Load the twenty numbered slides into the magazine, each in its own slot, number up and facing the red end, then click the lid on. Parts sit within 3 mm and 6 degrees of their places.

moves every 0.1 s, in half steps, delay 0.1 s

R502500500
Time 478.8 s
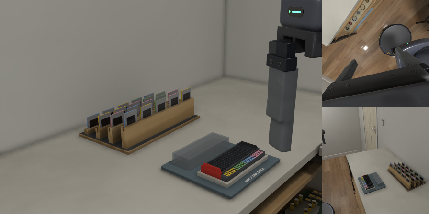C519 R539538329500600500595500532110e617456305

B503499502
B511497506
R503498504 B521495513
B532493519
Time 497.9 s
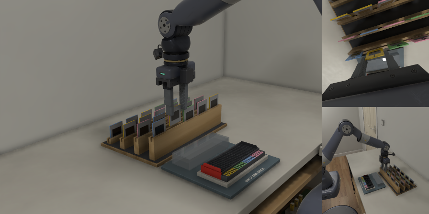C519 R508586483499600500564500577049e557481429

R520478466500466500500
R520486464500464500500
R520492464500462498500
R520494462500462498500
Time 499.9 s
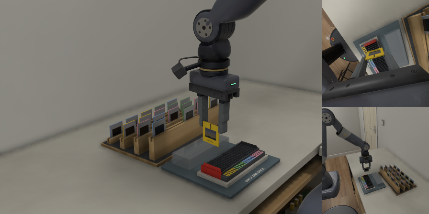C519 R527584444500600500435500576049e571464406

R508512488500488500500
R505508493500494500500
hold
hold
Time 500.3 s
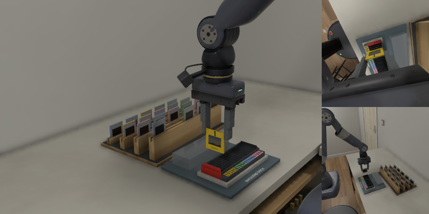C519 R529587442500600500428500569049e571464406

hold
hold
hold
R502500502
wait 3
R498512498498500502500
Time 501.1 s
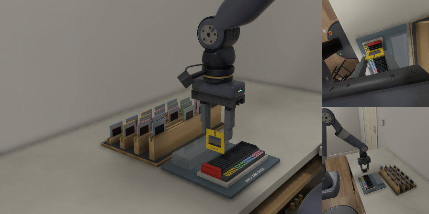C519 R529587442500600500428500569049e571464406

R496526499
R498530498
R500530498
R502532500
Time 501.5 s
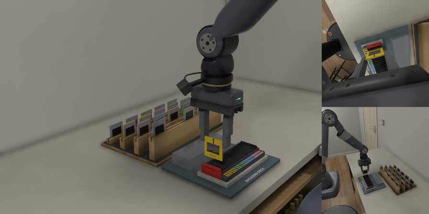C519 R528592441499600499428500569049e568465408

R502534500
R502532500
R502530500
R502528500
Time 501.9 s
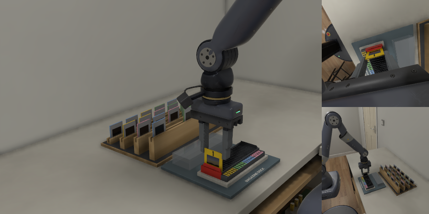C519 R528599441499600499428500569049e564469412

R500524500
R502514500
hold
R502506500
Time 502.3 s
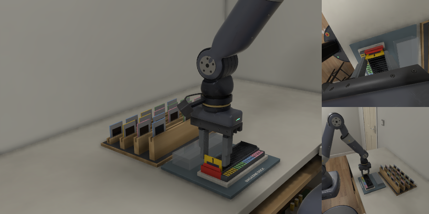C519 R528603441499600499428500569050e561471414

hold
R502506500500500500510
R502506500500500500506
hold
hold
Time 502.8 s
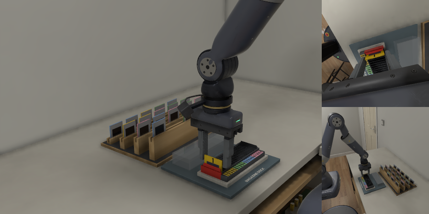C519 R528604441499600499428500569055e561471415

R502494500
R500478500
R500462502500502500500
R493446516500510502500
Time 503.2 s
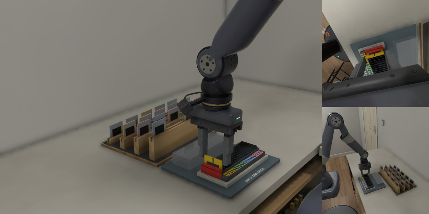C519 R528602441499600499428500569055e562470414

R484440533499518504500
R475446551499526506500
R467458565499534506500
R464472569499538508500
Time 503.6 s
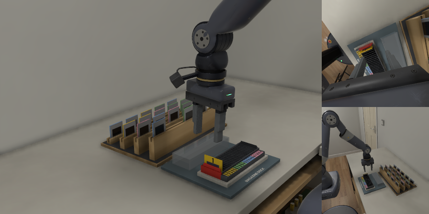C519 R524590448496600499437498577055e567467411

R464478571499540508500
R464482571499538508500
R464486571500538510500
R464490571502538510500
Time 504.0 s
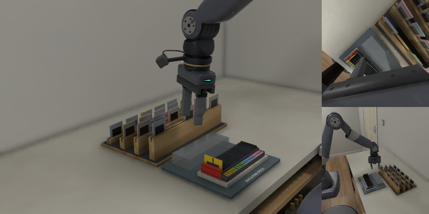C519 R516585463490600500462496592055e566470417

R464492569501538508500
R464494571499538508500
R464496571500538510500
R466498571502538510500
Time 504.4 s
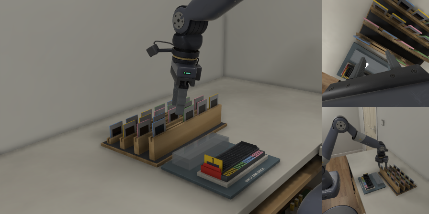C519 R507583481484599504494495600055e562476425

R466498571501536508500
R464500571499536508500
R464504571500538510500
R466508571502538510500
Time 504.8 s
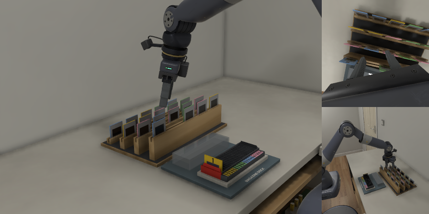C519 R499583497480598509522496597055e558483433

R466508571502538510500
R466512571501538508500
R466518569499538508500
R470524562499534508500
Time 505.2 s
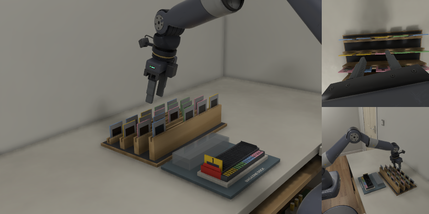C519 R491586513477596515549498587055e553494441

R477526551501526508500
R484526533503518506500
R491526518503510504500
R497514507500504502500
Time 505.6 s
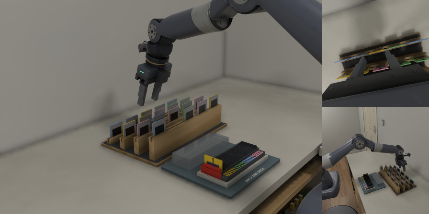C519 R487591522476595519563500577055e549507447

hold
R502498500
hold
hold
hold
R502498498
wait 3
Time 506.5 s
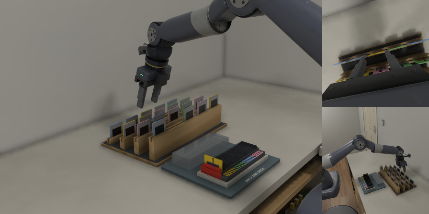C519 R486594523476595520565501576055e549509448

R504514499502500500500
R506530499
R504540499
R502538500
R502528498
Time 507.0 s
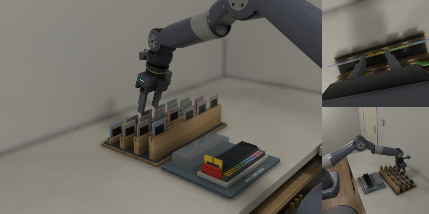C519 R487598523476595521565500576055e548511449

R502510498
hold
R502500500
R502500500500500500490
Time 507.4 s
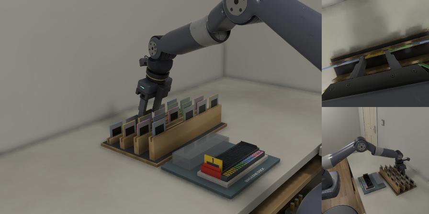C519 R487603523476595520565500576055e548513449

hold
hold
hold
R502488500
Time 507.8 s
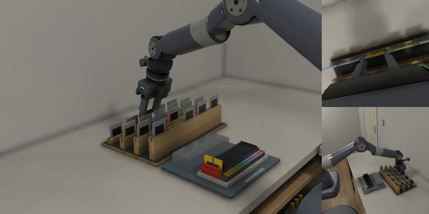C519 R487603523476595520565500576049e548513449

R502472500
R503452495500498500500
R508434488500494500500
R515426473500486500500
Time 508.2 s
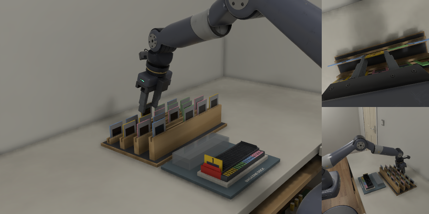C519 R487596522476595520564500577049e549510448

R526426453500476500500
R532438439500468500500
R535454435500464500500
R537468432498464500500
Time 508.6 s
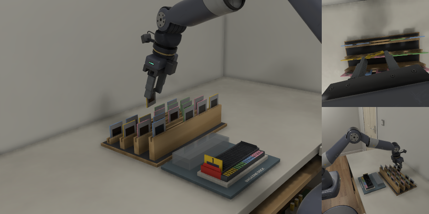C519 R492582512472595516548499588049e554494441

R537478432498464498500
R537484432498464498500
R537488432500464500500
R537492432500464500500
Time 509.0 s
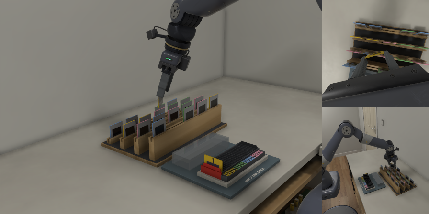C519 R500578497470595508522499597049e561482434

R537494432498464500500
R537496432498464500500
R537498432500464500500
R537502432500464498500
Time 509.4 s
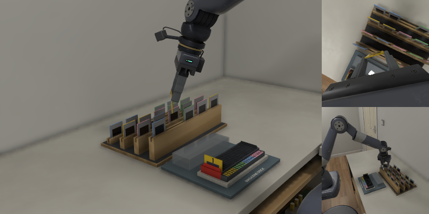C519 R507577483468595499495499600049e567475427

R537504432498464498500
R537506432498464500500
R539508434500464500500
R539510434500464500500
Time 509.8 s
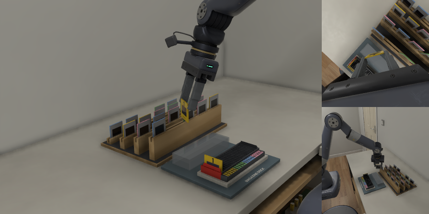C519 R515578468470595491469499595049e571470421

R539514432498464500500
R537516434498464500500
R539518434500464498500
R536522439500468498500
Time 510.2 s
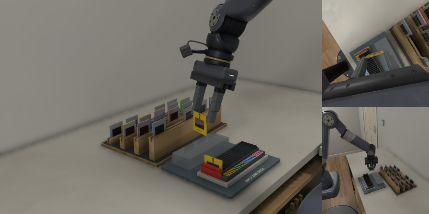C519 R523582454474595483444499583049e574466416

R531524446498472500500
R525524459498478500500
R517524473500484500500
R510518486
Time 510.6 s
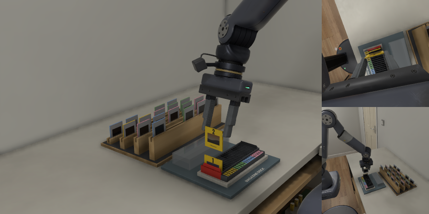C519 R529587443478595478429500570049e575465414

R503508495500498500500
hold
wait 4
R502500502
hold
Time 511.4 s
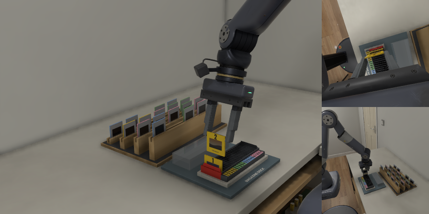C519 R530589442478595477428500569049e574466415

hold
hold
R500514500
R500530502
R500538502500500502500
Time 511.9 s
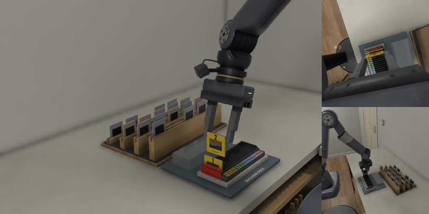C519 R530590443479595478428500569049e573466416

R500538500
R502534500
R502532500
R502528500
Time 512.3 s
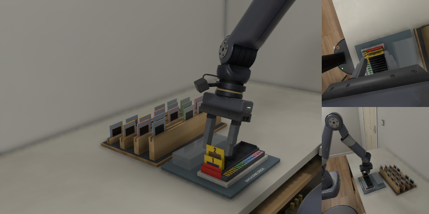C519 R529598443478595477428499569049e569470421

R502526498
R502514498
hold
hold
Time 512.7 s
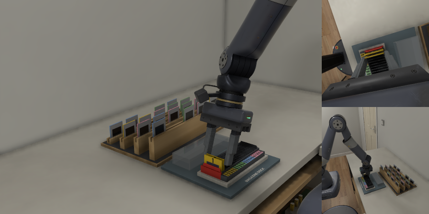C519 R529603443478595478428499569049e567473424

R502500500500500500510
R502500500500500500507
hold
R500500500
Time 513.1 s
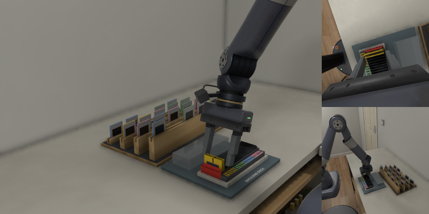C519 R530604443478595478428499569056e567473424

R500490500
R500470500
R504454509500504498500
R505446526501514496500
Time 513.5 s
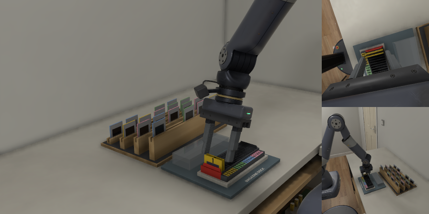C519 R529600443478595478428499569056e568472423

R506450544501524494500
R509458559501532494500
R510468567501536492500
R508474568501538492500
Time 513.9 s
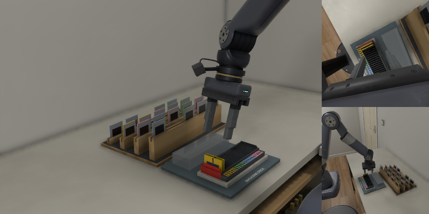C519 R531590453478596482443502582056e573468419

R508478568501538492500
R510482567500538490500
R510484567500536490500
R510484569501538492500
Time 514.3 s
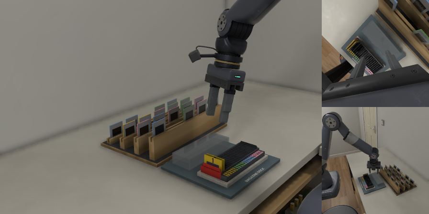C519 R533585468481597488468505595056e575469422

R510486567501538492500
R510488565501536492500
R508488568503536491500
R510490565503538491500
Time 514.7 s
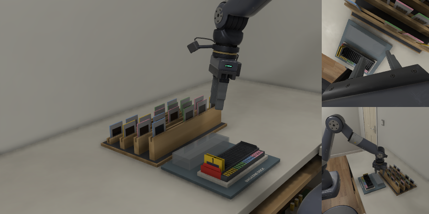C519 R534582483484599493497507600056e575472428

R512492565501538492500
R510492567500536490500
R510494565500536490500
R510494565503538491500
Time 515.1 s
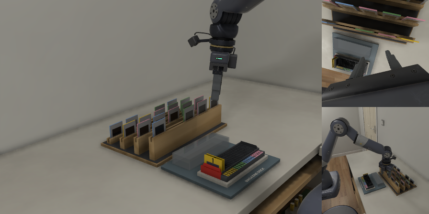C519 R536581496489599496521506598056e574477434

R512494565503536491500
R512496565501536492500
R511500561501534492500
R509502553501530494500
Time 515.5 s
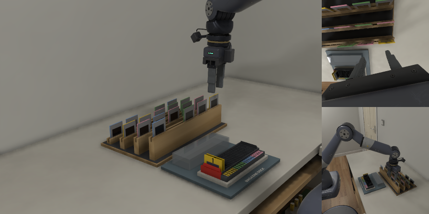C519 R539580512496600499551503586056e572484442

R507502539501524496500
R505506528501516496500
R502506514502510498500
R503502504
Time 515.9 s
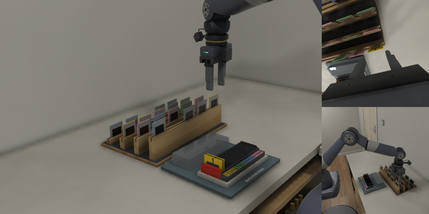C519 R540581520499600500563501577056e571491448

R502498500
hold
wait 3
R501498496
hold
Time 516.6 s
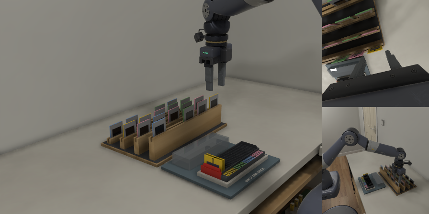C519 R540581521499600500565500576056e571491448

hold
hold
R502514498
R502530498502500498500
R502540500
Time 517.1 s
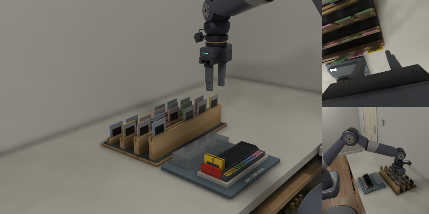C519 R540582521499600500565500576056e571491449

R502538500
R502528500
R502512498
hold
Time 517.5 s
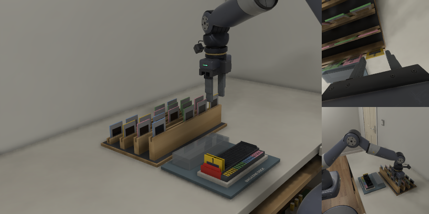C519 R540591521501600500565499576056e570494451

hold
R502498498500500500490
hold
hold
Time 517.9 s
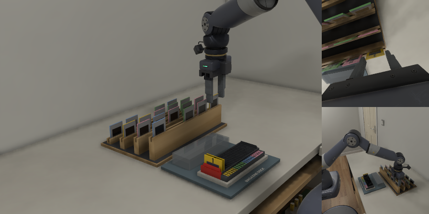C519 R540591521501600501565499576051e570494451

hold
R500496500
R502480500
R501464496500498500500
R498454480500490502500
